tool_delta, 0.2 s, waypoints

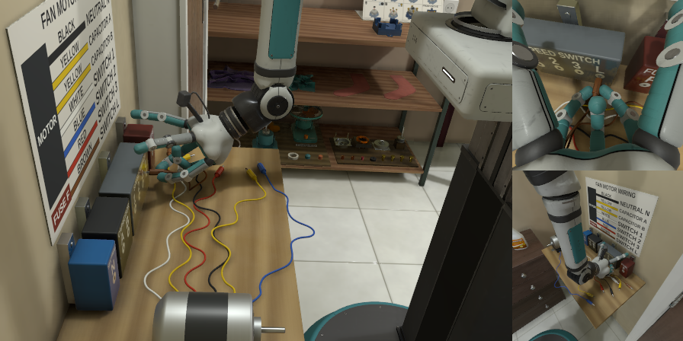R -147 508 791, -80 56 -20, 30 67 68, 84, tips 0 -119 127, 112 -36 129, 7 7 146, 12 -17 93, -14 -5 147. Base. Camera 556, 4 53 85, 100 -7 0

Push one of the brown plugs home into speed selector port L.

R501499501500500500485t500500500i500500500m491493494r500500500l510504495 B500500500
